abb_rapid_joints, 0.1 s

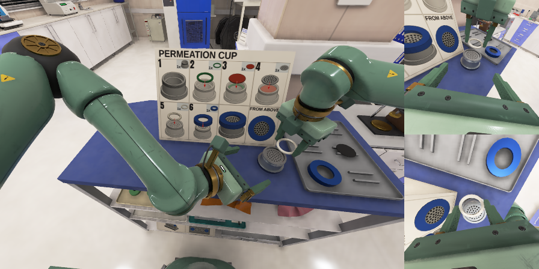R joints 110 51 -95 118 -125 114 -89, 447 -226 982, 4 -8 -100, -88 -48 0, 55. L joints 113 10 -123 137 156 73 93, 371 -103 977, 50 -78 -38, -84 -54 0, 104. Torso joints 273. Base. Camera 172 6 1307, 67 5 -74, 7 -100 0
T_ROB_R: MoveAbsJ [110.2,50.6,-94.5,118.4,-124.6,114.0,-88.7], vmax, fine, tool0;
T_ROB_R: g_MoveTo 54.5;
T_ROB_L: MoveAbsJ [113.4,10.1,-123.0,137.0,156.2,73.2,93.2], vmax, fine, tool0;
T_ROB_L: g_MoveTo 104.0;
Set_torso [272.8];
Set_base [0.0,0.0,0.0];

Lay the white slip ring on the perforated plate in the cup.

T_ROB_R: MoveAbsJ [110.0,49.1,-94.6,119.6,-124.8,114.0,-88.0], vmax, fine, tool0;
T_ROB_R: g_MoveTo 48.7;
